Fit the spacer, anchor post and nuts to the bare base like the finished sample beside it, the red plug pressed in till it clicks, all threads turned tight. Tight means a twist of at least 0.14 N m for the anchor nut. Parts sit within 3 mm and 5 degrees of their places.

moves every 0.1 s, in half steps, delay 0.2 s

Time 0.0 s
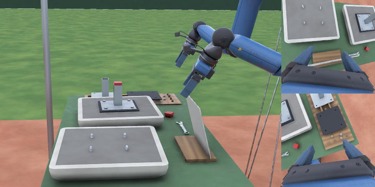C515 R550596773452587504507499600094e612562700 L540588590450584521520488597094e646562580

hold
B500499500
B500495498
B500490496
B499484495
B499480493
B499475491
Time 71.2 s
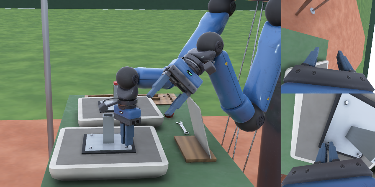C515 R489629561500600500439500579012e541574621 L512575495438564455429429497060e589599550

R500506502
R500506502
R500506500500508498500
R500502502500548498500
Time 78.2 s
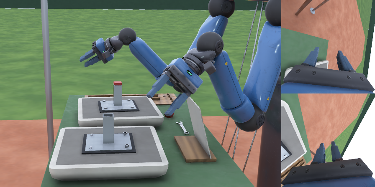C515 R438578671416551519446425462023e550598668 L512575495438564455429429497060e589599550

R551544602518490490500
R556544599516488489500
R562546596516488487500
R565546595517488484500
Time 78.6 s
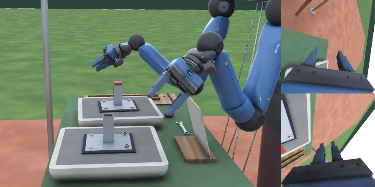C515 R449588694418554518446435447023e562602676 L512575495438564455429429497060e589599550

R569546594517488482500
R571546592515488481500
R575544589512486479500
R576544589512486477500
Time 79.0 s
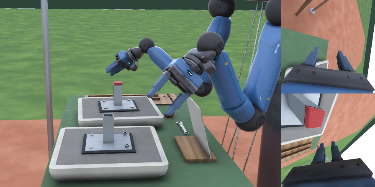C515 R464598715423562517444449435023e572604679 L512575495438564455429429497060e589599550

R578544587511486475500
R580542586509486474500
R582540586509486472500
R584540585506486470500
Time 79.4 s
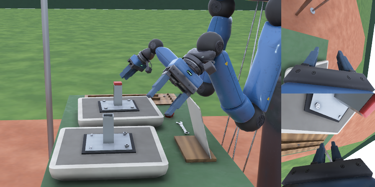C515 R481608734433573514445464425023e574604682 L512575495438564455429429497060e589599550

R586538587506486468500
R588534587504484469500
R588532587502484467500
R586532587501486465500
